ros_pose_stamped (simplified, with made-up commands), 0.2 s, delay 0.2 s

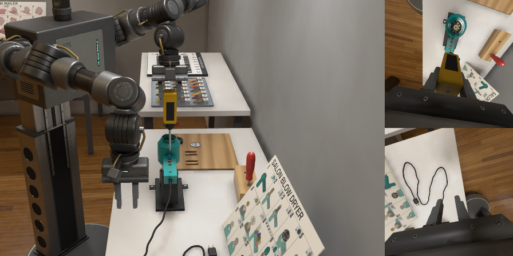R 670 -365 251, 0 0 -100, -78 -62 0, 29. L 529 -1 371, 15 -18 -97, 77 64 0, 42. Base. Camera 1314 -1043 900, -50 75 -43, 82 56 2
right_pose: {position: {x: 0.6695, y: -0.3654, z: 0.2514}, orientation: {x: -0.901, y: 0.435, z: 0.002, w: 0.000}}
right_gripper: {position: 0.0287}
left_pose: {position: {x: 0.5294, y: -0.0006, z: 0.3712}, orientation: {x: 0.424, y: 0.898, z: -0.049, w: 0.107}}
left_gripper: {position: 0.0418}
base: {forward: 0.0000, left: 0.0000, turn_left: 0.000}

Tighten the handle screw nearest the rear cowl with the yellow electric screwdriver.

right_pose: {position: {x: 0.6693, y: -0.3662, z: 0.2513}, orientation: {x: -0.901, y: 0.435, z: 0.001, w: 0.000}}
left_pose: {position: {x: 0.5127, y: 0.0183, z: 0.3640}, orientation: {x: 0.424, y: 0.898, z: -0.049, w: 0.104}}
left_gripper: {position: 0.0319}
